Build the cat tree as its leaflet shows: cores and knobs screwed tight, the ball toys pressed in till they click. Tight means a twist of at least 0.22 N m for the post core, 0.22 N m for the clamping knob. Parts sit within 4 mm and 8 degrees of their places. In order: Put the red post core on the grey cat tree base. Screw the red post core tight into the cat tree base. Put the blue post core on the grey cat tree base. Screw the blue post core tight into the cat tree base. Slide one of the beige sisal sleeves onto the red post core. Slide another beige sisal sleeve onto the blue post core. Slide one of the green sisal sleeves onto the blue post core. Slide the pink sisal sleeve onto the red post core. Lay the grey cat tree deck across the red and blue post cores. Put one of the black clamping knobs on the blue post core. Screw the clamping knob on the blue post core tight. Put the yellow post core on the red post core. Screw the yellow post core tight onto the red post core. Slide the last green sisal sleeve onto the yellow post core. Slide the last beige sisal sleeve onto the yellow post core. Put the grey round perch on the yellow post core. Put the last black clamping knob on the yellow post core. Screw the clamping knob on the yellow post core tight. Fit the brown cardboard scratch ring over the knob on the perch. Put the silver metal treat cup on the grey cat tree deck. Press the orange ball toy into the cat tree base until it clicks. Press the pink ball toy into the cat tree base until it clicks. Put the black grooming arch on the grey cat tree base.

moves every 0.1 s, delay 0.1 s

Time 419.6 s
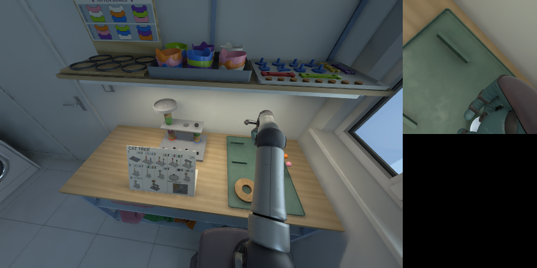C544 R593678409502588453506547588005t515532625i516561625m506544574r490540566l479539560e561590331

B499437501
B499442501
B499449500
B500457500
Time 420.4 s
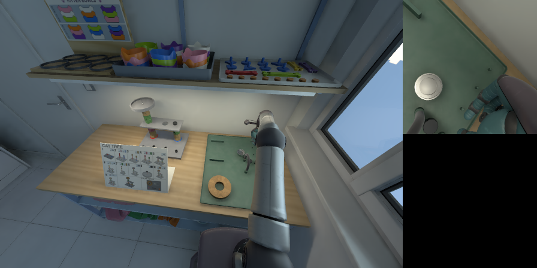C544 R592678409502588453506547588005t515532625i516561625m506544574r490540566l479539560e560590331

hold
hold
hold
hold
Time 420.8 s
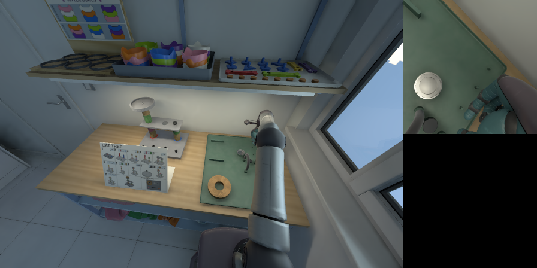C544 R593678409502588453506547588005t515532625i516561625m506544574r490540566l479539560e561590331

R499509494
R497520490
R495534486
R495543485
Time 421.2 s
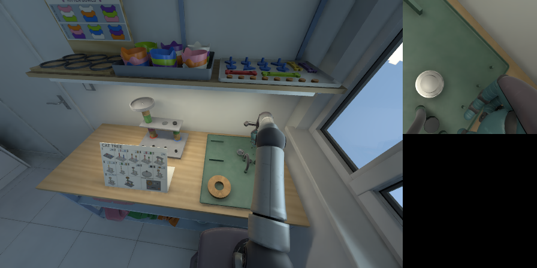C544 R592682407502588453506547588005t515532625i516561625m506544574r490540566l479539560e561590331

R496549485
R497550487
R498546489
R499541490
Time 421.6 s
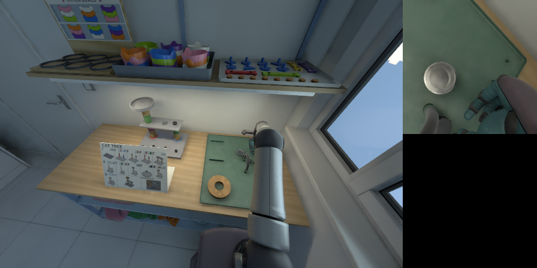C544 R591698403502588453506547588005t515532625i516561625m506544574r490540566l479539560e561594333

R499533492
R499527493
R499517495
hold
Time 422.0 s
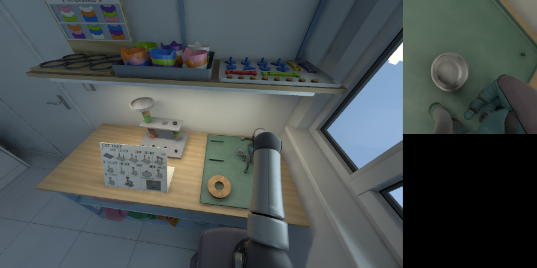C544 R591707402502588453506547588005t515532625i516561625m506544574r490540566l479539560e561598334

hold
hold
hold
R500502499500501500500
R500505499
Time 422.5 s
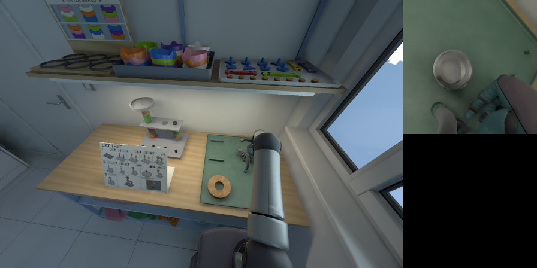C544 R591708401502588453506547588005t515532625i516561625m506544574r490540566l479539560e562599334

R500507499499501499500
R500507499
hold
R499502499500500500500
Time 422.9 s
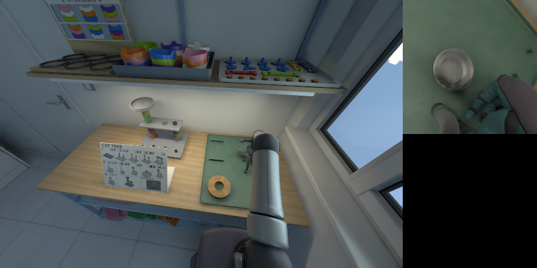C544 R591710401503588452507547588006t514532625i516561625m506544574r490540566l479539560e561601335

hold
hold
R501501502501500501500t501501499
R501501506502500502500t502502499
R502500510503501502500
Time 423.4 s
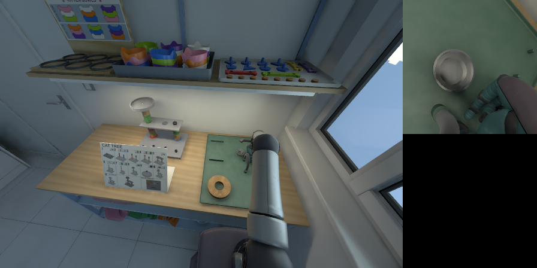C544 R591710402502588453507547588008t514530625i516561625m506544574r490540566l479539560e561601335

R502500512504501502500
R502500513505501502500t501504499
R502500512505501502500t501505499
R502500509
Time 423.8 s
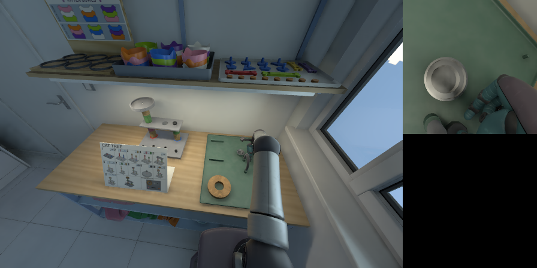C544 R591710406500590457507543590008t515529624i516561625m506544574r490540566l479539560e564604335

Rt501506499
Rt500507499
hold
hold
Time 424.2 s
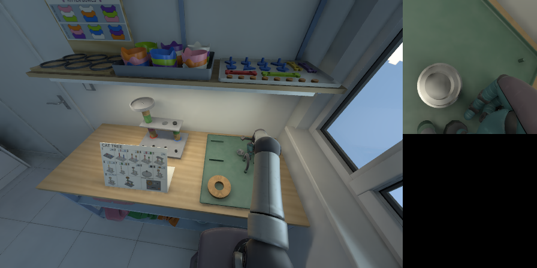C544 R592710408499591458507542591006t515532624i516561625m506544574r490540566l479539560e564605335

hold
Rt500505499
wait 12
Rt500504499
hold
hold
hold
Rt500503500
hold
hold
R501502504504502502500t500503499
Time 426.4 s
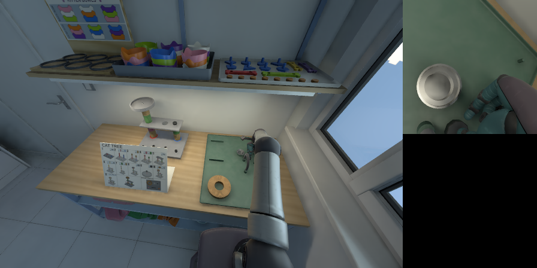C544 R592710408499591458507542591005t515533625i516561625m506544574r490540566l479539560e564605335

R502501511508504503500
R504500518512506504500
R504499522515507505500
R504498524516507505500
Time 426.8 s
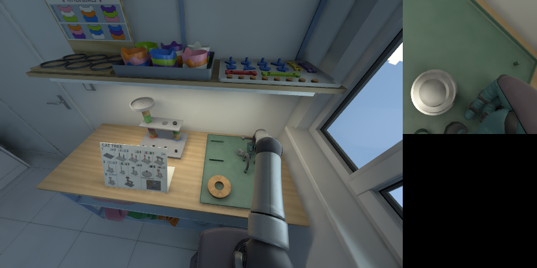C544 R592710412495594465509535593007t515530625i516561625m506544574r490540566l479539560e567605334

R504498524517507505500t501506498
R504499524516507504500
R503499523516507504500
R501500520514506504500
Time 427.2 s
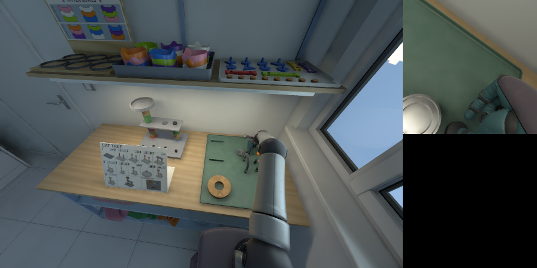C544 R593709421488598482515520597004t515533624i516561625m506544574r490540566l479539560e571606333

R501500516512505503500
R500500511508504502500
R500499505t501494500i500508500
R500493501503501503500t500483500i499515500
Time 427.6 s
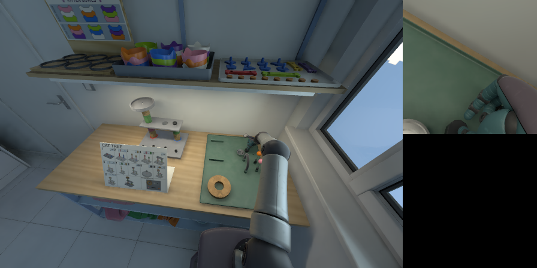C544 R593708427485599494520509598003t515535623i515561625m506544574r490540566l479539560e573607332

R501486497504500507500t501481500
R502483493508499517500t500485500
R503484489512499526500t500496501
R504491486515498533500i500501500
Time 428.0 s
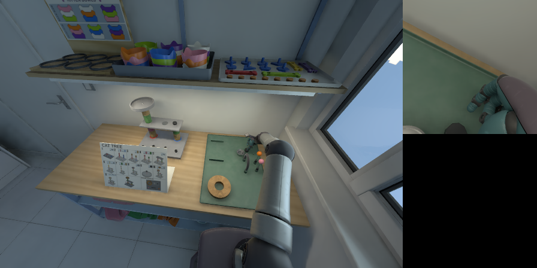C544 R593705426475597499519506598029t516516623i515575625m506544574r490540566l479539560e582606327

R504493487516498536500
R504495489515499532500t499502500
R504496491513499526500
R502497493509500517500
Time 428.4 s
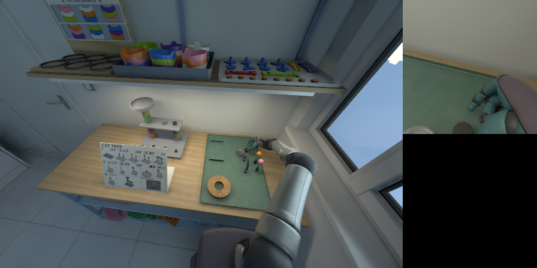C544 R592703423444582512517497599028t515517624i515576625m506544574r490540566l479539560e597616318

R501498496
R500499498502500504500
hold
hold
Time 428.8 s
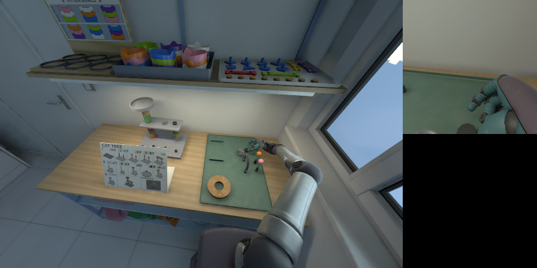C544 R593702422435574517517493598027t515518624i515576625m506544574r490540566l479539560e600620315

hold
hold
hold
R498499499
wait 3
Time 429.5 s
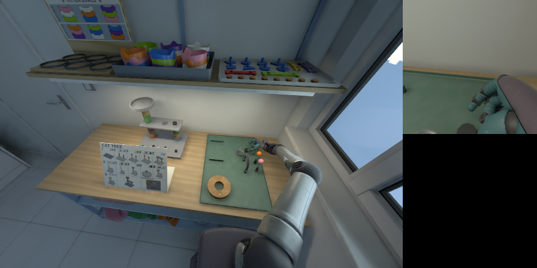C544 R592702422435574517517493598027t515518624i515576625m506544574r490540566l479539560e600620316

hold
R498506501
R497513502500499500500
R497521502
R498524501
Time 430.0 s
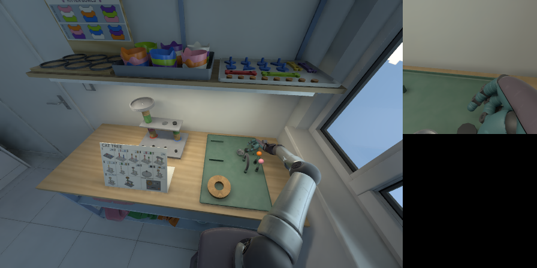C544 R592704423435574516517493598027t515518624i515576625m506544574r490540566l479539560e599624317

R498521500
R499517499
hold
hold
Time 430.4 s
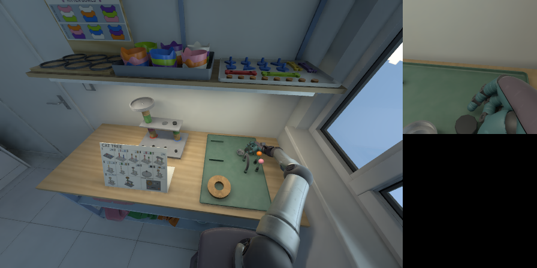C544 R592711423434574516516493598027t515518624i515576625m506544574r490540566l479539560e597630317

R499501499
Rt500506500i500495500
Rt500512500i500488500
hold
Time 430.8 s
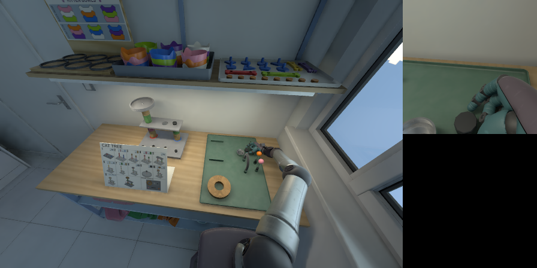C544 R592712423435574516516493598023t515521624i515573625m506544574r490540566l479539560e597630318

Rt501507499i501492499m500500499r500500499l500500499
Rt502518494i503482494m500500497r500500497l500500498
Rt503530488i505471488l501500497
Rt503532488i505471488m500500497r500500497
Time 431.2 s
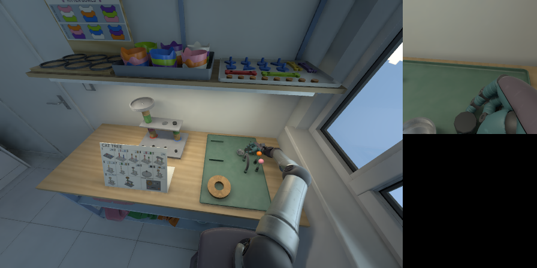C544 R592712423435574516516493598016t515525624i515568625m506544573r490540565l479539559e597630318

Rt503533487i505470487m500500497r500500497l501501497
Ri503469487m500500497r500500497
Rt507532488m500500497r500500497l500500498
Rm500500497r500500497l500500498
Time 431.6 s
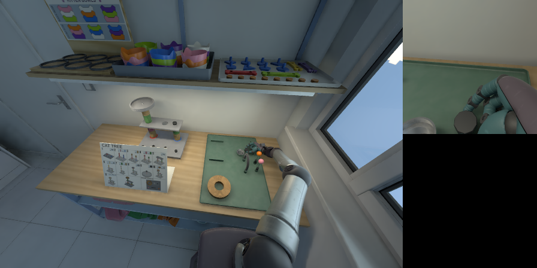C544 R592712423435574516516493598014t512527624i519567625m506544569r490540561l479540555e597630318

hold
Rt507533487m500500497r500501498l500501498
R500497499
R500489499
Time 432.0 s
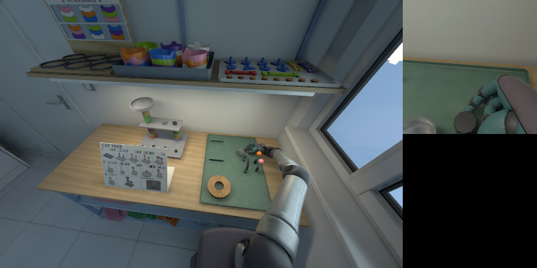C544 R592712423435574516516493598015t515526624i517567625m506544565r490541558l479540552e597630318

R500478499i503470488m500501498r499501499l500501499
R499462499
R500446500
R500434500i506471488r500501499e503444495
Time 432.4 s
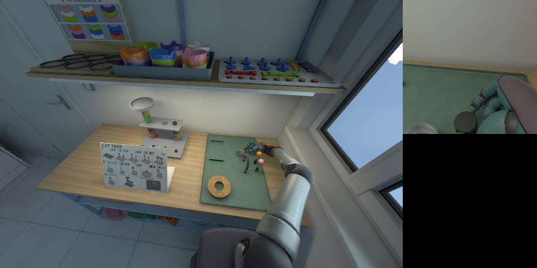C544 R592707423434574516516493598015t517526624i515567625m506545563r490542557l478542551e598626317

R499426499t502532488i505471489
R499423499
R499422499t501531488r500501499
R500425499t504532487i496469486
